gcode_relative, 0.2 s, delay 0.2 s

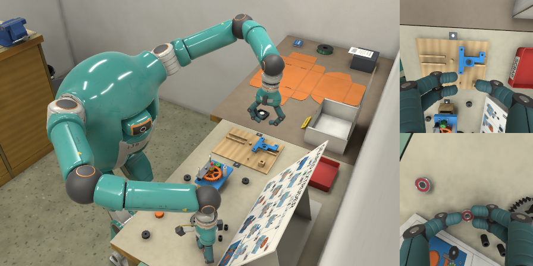R 602 -208 854, 0 0 -100, -75 66 0, 14, tips 0 -16 130, 12 15 130, -12 16 131. L 509 282 986, 2 0 -100, 99 10 1, 26, tips 0 22 130, 12 -21 131, -12 -21 131. Base. Camera 937 -683 1783, -46 62 -64, 80 61 1

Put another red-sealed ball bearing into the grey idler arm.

T1 G91 G1 X0.0 Y0.0 Z0.0 A0.0 B0.0 C0.0 S12.9
T1 M100 (index) 0.0 -3.0 0.1
T1 M100 (middle) 0.0 1.1 -0.5
T2 G91 G1 X0.0 Y0.0 Z0.0 A0.0 B0.0 C0.0 S27.0
